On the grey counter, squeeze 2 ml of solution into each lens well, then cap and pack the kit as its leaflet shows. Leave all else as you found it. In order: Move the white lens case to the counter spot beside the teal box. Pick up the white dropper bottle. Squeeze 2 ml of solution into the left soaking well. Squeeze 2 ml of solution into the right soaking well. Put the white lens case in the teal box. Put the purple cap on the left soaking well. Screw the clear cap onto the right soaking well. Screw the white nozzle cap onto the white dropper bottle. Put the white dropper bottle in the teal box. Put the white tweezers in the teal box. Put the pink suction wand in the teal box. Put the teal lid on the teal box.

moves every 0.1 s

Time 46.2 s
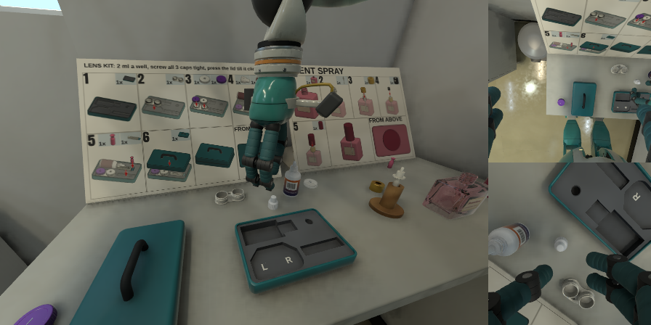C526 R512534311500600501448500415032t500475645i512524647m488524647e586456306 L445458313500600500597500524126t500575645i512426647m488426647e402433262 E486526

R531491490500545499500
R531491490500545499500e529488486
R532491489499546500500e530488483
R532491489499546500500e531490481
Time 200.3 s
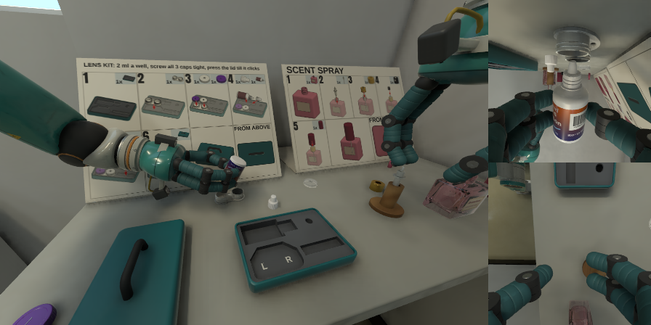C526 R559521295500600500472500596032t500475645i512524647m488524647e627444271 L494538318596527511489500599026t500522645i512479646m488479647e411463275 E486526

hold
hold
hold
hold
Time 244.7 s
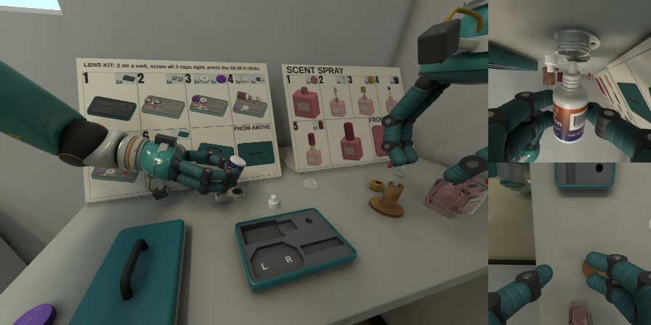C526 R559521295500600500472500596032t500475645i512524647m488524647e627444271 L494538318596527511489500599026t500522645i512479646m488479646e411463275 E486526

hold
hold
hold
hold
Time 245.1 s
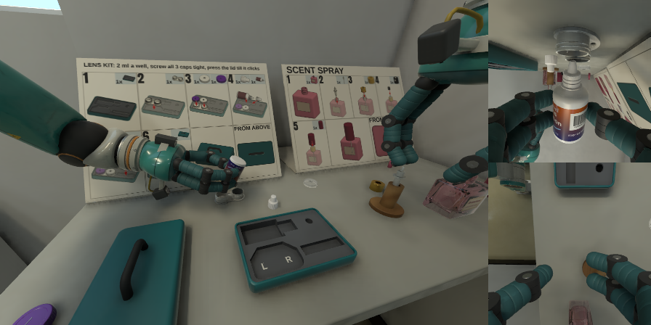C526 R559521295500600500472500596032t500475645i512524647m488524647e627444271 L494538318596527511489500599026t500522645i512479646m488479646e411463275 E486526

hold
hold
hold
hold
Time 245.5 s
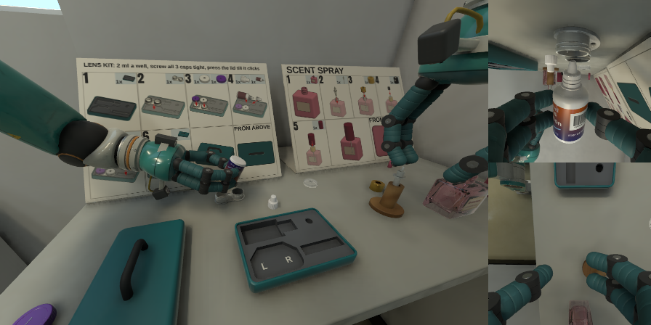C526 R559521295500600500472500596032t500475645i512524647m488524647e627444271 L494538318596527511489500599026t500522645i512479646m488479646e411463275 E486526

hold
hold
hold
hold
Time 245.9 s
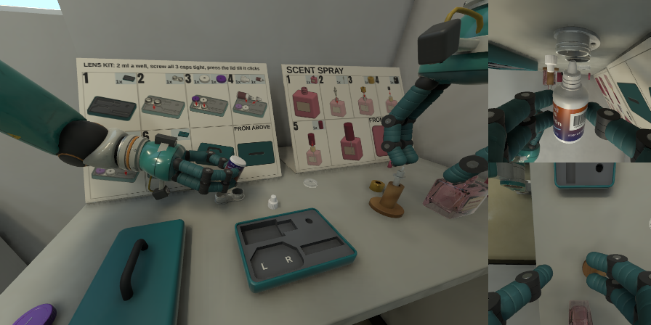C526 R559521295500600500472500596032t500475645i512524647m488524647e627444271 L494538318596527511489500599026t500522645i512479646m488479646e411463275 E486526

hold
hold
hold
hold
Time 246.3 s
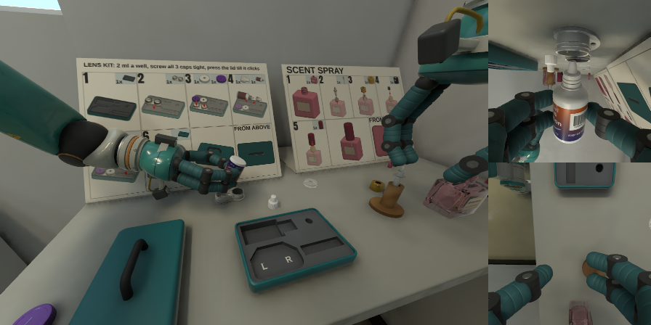C526 R559521295500600500472500596032t500475645i512524647m488524647e627444271 L494538318596527511489500599026t500522645i512479646m488479646e411463275 E486526

hold
hold
hold
hold
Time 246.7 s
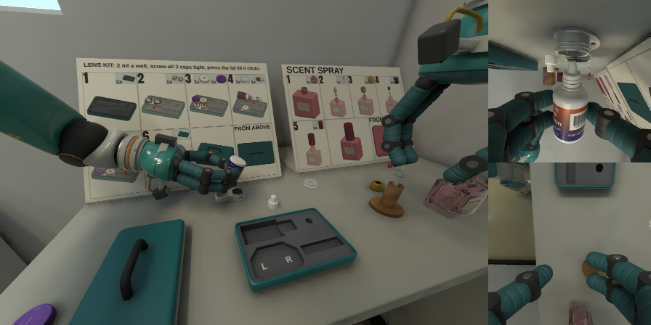C526 R559521295500600500472500596032t500475645i512524647m488524647e627444271 L494538318596527511489500599026t500522645i512479646m488479646e411463275 E486526

hold
hold
hold
hold
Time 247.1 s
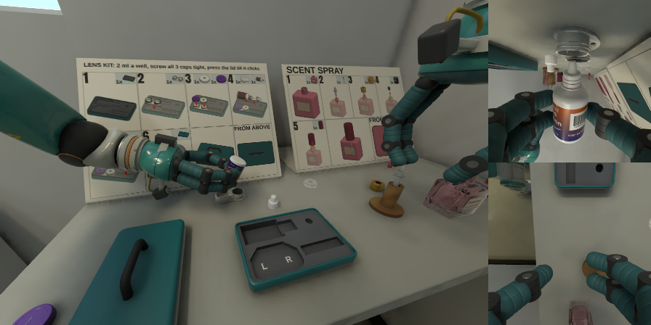C526 R559521295500600500472500596032t500475645i512524647m488524647e627444271 L494538318596527511489500599026t500522645i512479646m488479646e411463275 E486526

hold
hold
hold
hold
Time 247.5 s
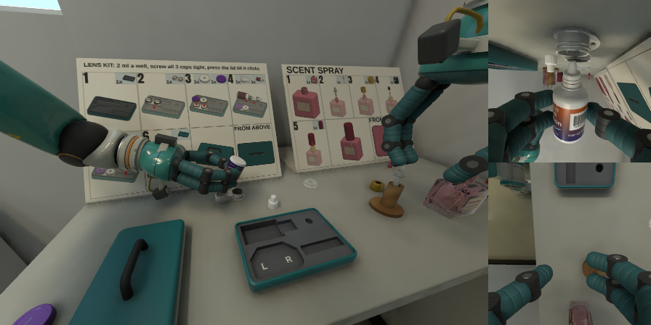C526 R559521295500600500472500596032t500475645i512524647m488524647e627444271 L494538318596527511489500599026t500522645i512479646m488479646e411463275 E486526

hold
hold
hold
hold
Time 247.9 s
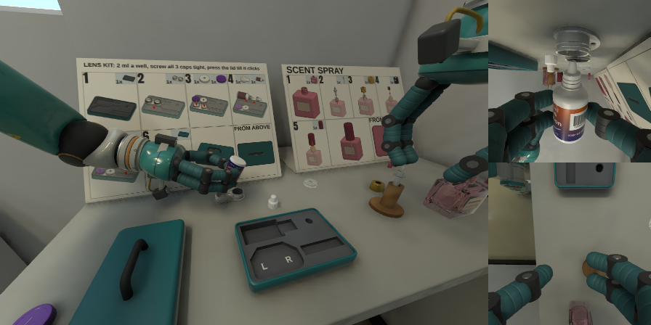C526 R559521295500600500472500596032t500475645i512524647m488524647e627444271 L494538318596527511489500599026t500522645i512479646m488479646e411463275 E486526

hold
hold
hold
hold
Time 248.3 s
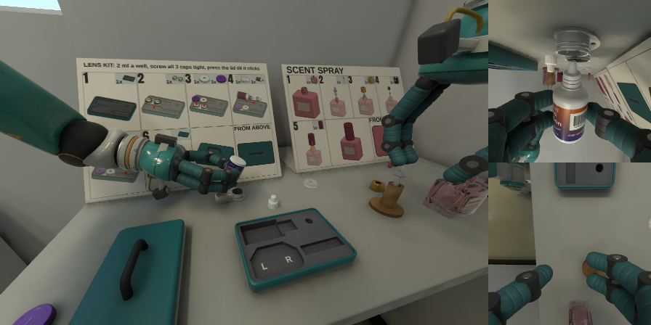C526 R559521295500600500472500596032t500475645i512524647m488524647e627444271 L494538318596527511489500599026t500522645i512479646m488479646e411463275 E486526

hold
hold
hold
hold
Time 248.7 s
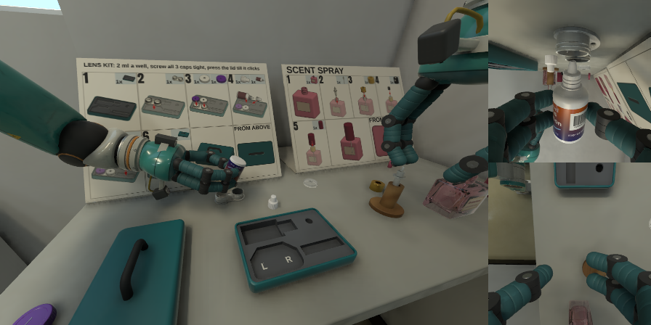C526 R559521295500600500472500596032t500475645i512524647m488524647e627444271 L494538318596527511489500599026t500522645i512479646m488479646e411463275 E486526

hold
hold
hold
hold
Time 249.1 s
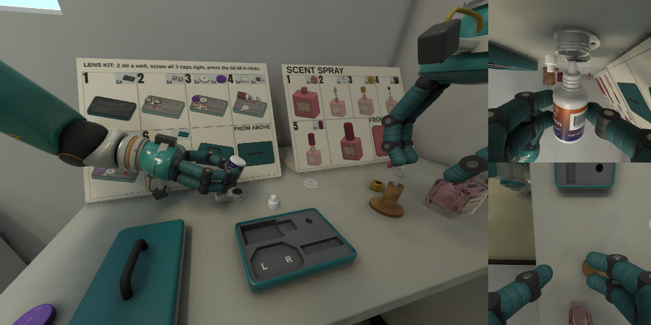C526 R559521295500600500472500596032t500475645i512524647m488524647e627444271 L494538318596527511489500599026t500522645i512479646m488479646e411463275 E486526

hold
hold
hold
hold
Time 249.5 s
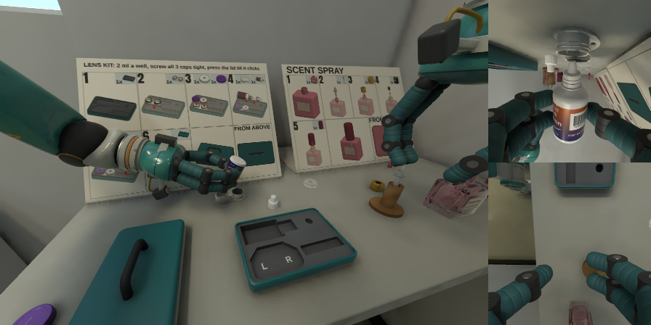C526 R559521295500600500472500596032t500475645i512524647m488524647e627444271 L494538318596527511489500599026t500522645i512479646m488479646e411463275 E486526

hold
hold
hold
hold
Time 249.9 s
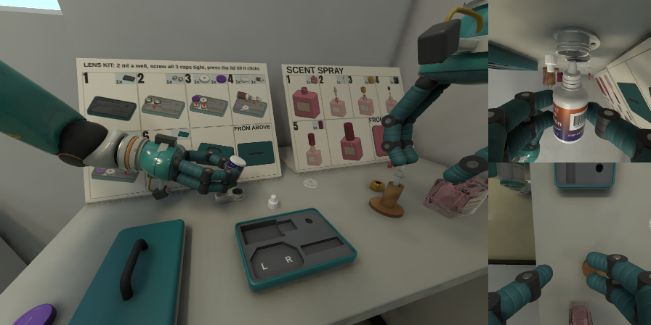C526 R559521295500600500472500596032t500475645i512524647m488524647e627444271 L494538318596527511489500599026t500522645i512479646m488479646e411463275 E486526

hold
hold
hold
hold
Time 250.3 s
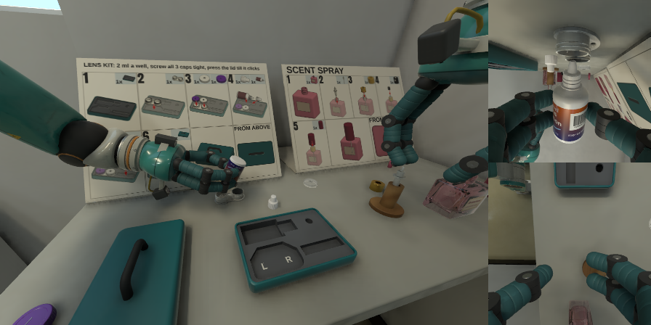C526 R559521295500600500472500596032t500475645i512524647m488524647e627444271 L494538318596527511489500599026t500522645i512479646m488479646e411463275 E486526

hold
hold
hold
hold
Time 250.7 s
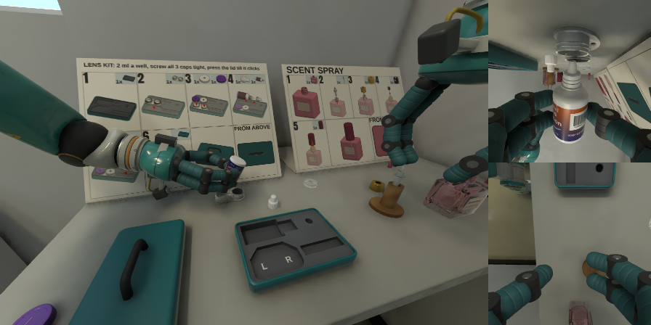C526 R559521295500600500472500596032t500475645i512524647m488524647e627444271 L494538318596527511489500599026t500522645i512479646m488479646e411463275 E486526

Lt500487495m500509497
hold
hold
hold
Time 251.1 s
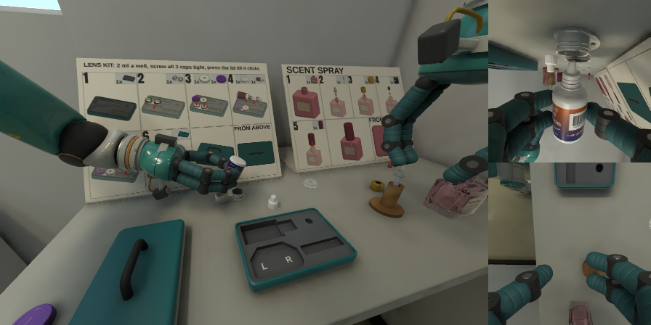C526 R559521295500600500472500596032t500475645i512524647m488524647e627444271 L494538318596527511489500599026t500521645i512479646m488479646e411463275 E486526

hold
hold
hold
hold
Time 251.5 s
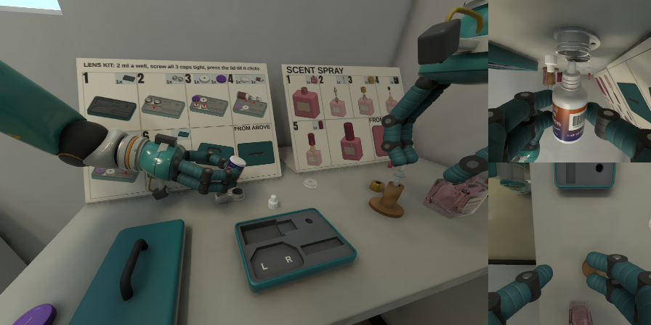C526 R559521295500600500472500596032t500475645i512524647m488524647e627444271 L494538318596527511489500599026t500521645i512479646m488479646e411463275 E486526

hold
hold
hold
hold
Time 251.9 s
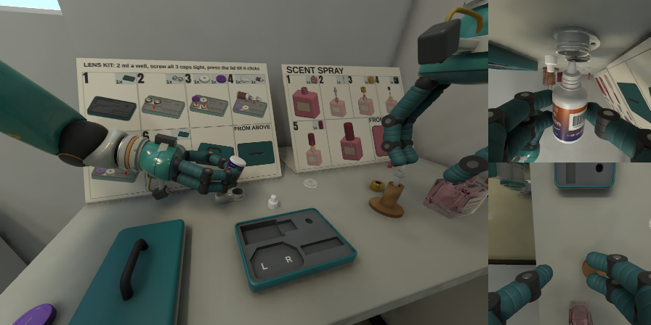C526 R559521295500600500472500596032t500475645i512524647m488524647e627444271 L494538318596527511489500599026t500521645i512479646m488479646e411463275 E486526

hold
hold
hold
hold
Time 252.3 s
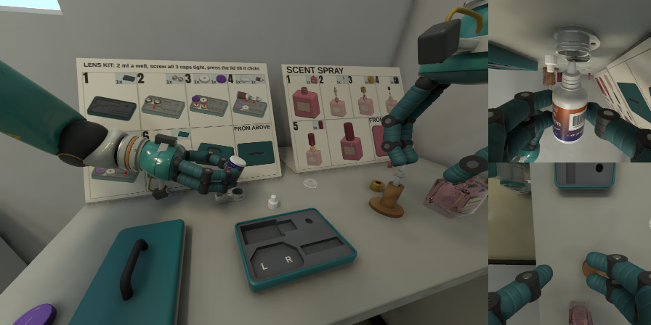C526 R559521295500600500472500596032t500475645i512524647m488524647e627444271 L494538318596527511489500599026t500521645i512479646m488479646e411463275 E486526

hold
hold
hold
hold
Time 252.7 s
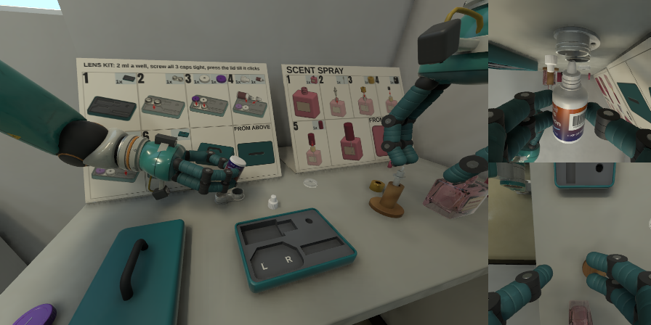C526 R559521295500600500472500596032t500475645i512524647m488524647e627444271 L494538318596527511489500599026t500521645i512479646m488479646e411463275 E486526

hold
hold
hold
hold
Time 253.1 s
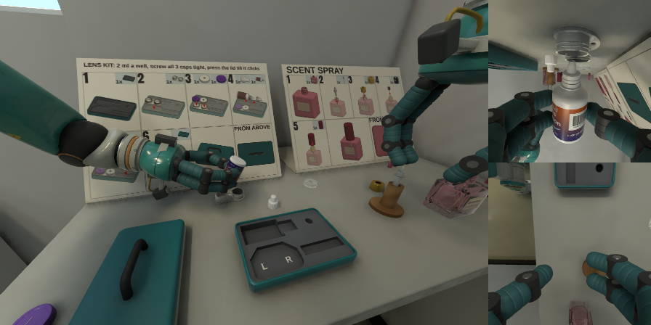C526 R559521295500600500472500596032t500475645i512524647m488524647e627444271 L494538318596527511489500599026t500521645i512479646m488479646e411463275 E486526

hold
hold
hold
hold
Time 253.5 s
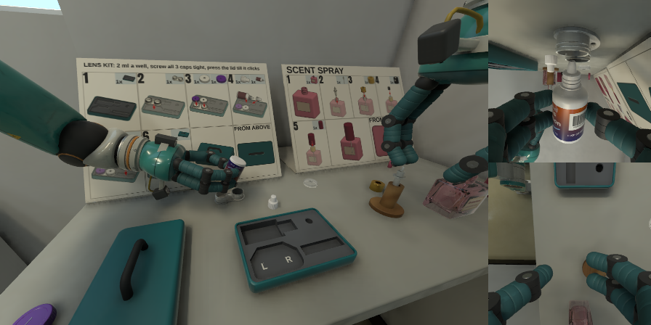C526 R559521295500600500472500596032t500475645i512524647m488524647e627444271 L494538318596527511489500599026t500521645i512479646m488479646e411463275 E486526

hold
hold
hold
hold
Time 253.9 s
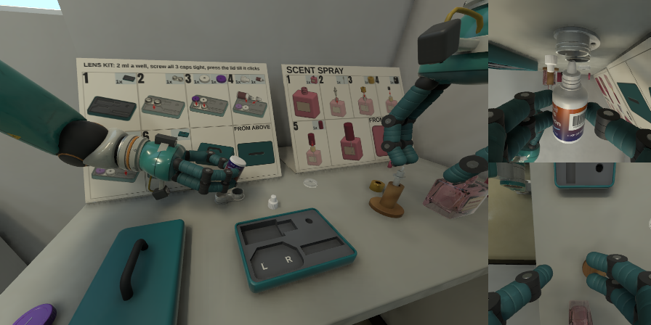C526 R559521295500600500472500596032t500475645i512524647m488524647e627444271 L494538318596527511489500599026t500521645i512479646m488479646e411463275 E486526

hold
hold
hold
hold
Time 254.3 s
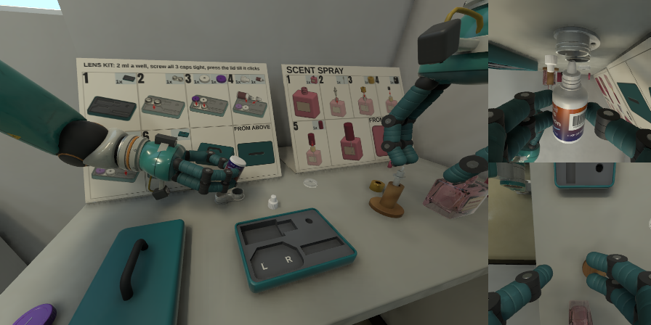C526 R559521295500600500472500596032t500475645i512524647m488524647e627444271 L494538318596527511489500599026t500521645i512479646m488479646e411463275 E486526

hold
hold
hold
hold
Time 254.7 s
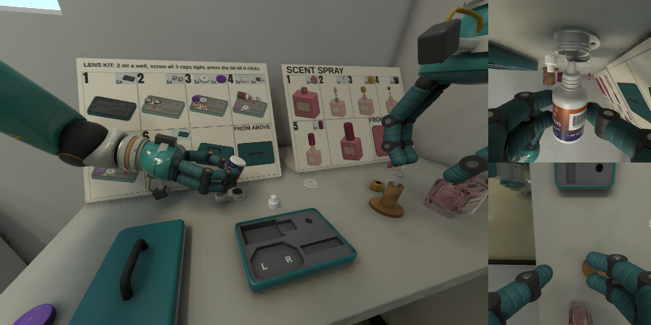C526 R559521295500600500472500596032t500475645i512524647m488524647e627444271 L494538318596527511489500599026t500521645i512479646m488479646e411463275 E486526

hold
hold
hold
hold
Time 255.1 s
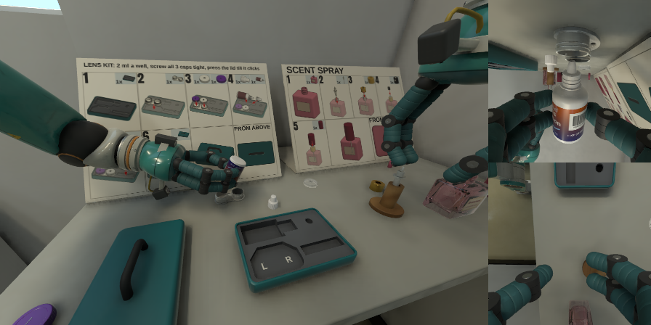C526 R559521295500600500472500596032t500475645i512524647m488524647e627444271 L494538318596527511489500599026t500521645i512479646m488479646e411463275 E486526

hold
hold
hold
hold
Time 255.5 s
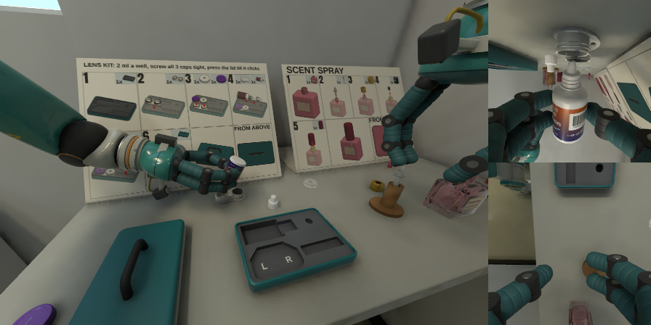C526 R559521295500600500472500596032t500475645i512524647m488524647e627444271 L494538318596527511489500599026t500521645i512479646m488479646e411463275 E486526

hold
hold
hold
hold
